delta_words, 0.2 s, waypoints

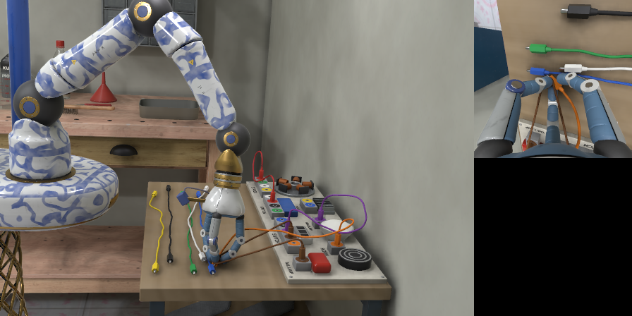R -9 541 1140, -8 97 -25, 31 26 92, 12, tips 0 -10 143, 14 8 147, -14 8 147. Base. Camera 562, 2 27 96, 100 -6 0

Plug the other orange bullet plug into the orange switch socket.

R left 3 down 7 near 4 tipnear 3 tipleft 1 close 1t500496502i494497497m507496497 B500500500
